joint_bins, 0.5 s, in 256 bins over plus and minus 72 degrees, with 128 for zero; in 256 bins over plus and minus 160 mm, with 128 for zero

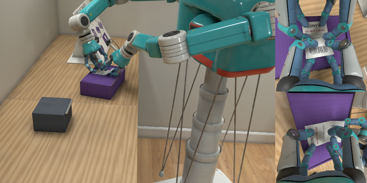R joints 74 50 -86 76 -65 78 115, 460 -236 886, -35 24 -91, -10 95 29, 40, tips 0 -27 123, 28 0 123, 0 26 122, -27 0 123. L joints 77 0 -86 76 -137 48 23, 417 -214 882, 37 -53 -76, -2 -82 57, 24, tips 0 20 123, 18 0 122, 0 -17 121, -20 0 123. Torso joints 479. Base. Camera 804 1039 1433, -35 -82 -45, -93 36 6

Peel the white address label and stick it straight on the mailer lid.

128 128 128 128 128 128 128 113 128 127 129 128 128 128 128 129 129 127 128 128 129 132 129 138 126 132 133 76 128 128 128 130 128 129 128 126 129 128 128 128 128 128 128 128
